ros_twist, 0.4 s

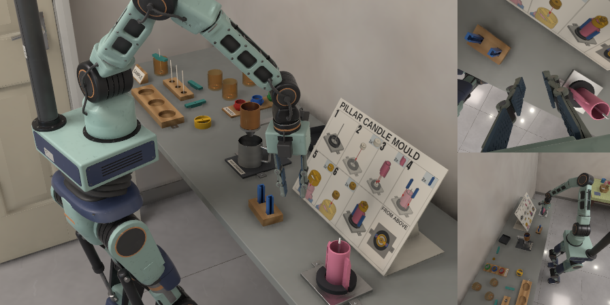R 294 -403 167, 12 -3 -99, 55 -83 9, 36. Base. Camera -647 -1303 1078, 54 66 -53, 77 -64 -2

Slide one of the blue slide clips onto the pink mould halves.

twist: {linear: {x: 0.056, y: 0.214, z: -0.064}, angular: {x: -0.05, y: 0.16, z: 0.92}}
gripper: {position: 0.036}
cmd_vel: {linear: {x: 0.000, y: 0.000}, angular: {z: 0.000}}
